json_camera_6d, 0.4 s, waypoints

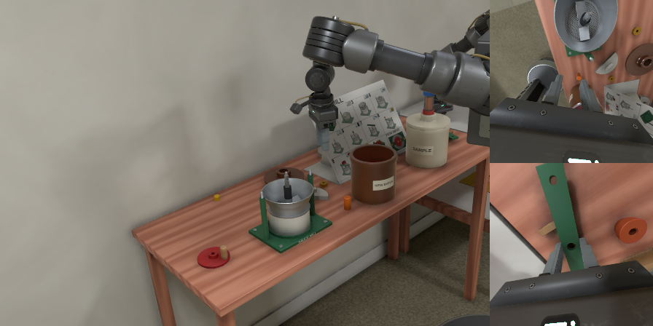R 818 -151 2154, 11 89 43, -94 23 -25, 32. L 234 -57 1514, 11 90 43, -19 -40 89, 33. Base. Camera 1707, -11 -90 -43
{"right": {"position": [0.818, -0.151, 2.154], "rotation": [0.322, 0.381, -0.867, -0.940, 0.235, -0.247], "gripper": 0.032}, "left": {"position": [0.234, -0.057, 1.514], "rotation": [-0.976, 0.177, -0.129, -0.192, -0.405, 0.894], "gripper": 0.033}, "base": [0.000, 0.000, 0.000]}

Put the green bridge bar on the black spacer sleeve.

{"right": {"position": [0.760, -0.248, 2.067], "rotation": [0.150, 0.414, -0.898, -0.982, 0.165, -0.088], "gripper": 0.000}, "left": {"position": [0.234, -0.057, 1.514], "rotation": [-0.976, 0.178, -0.129, -0.192, -0.405, 0.894], "gripper": 0.033}, "base": [0.000, 0.000, 0.000]}
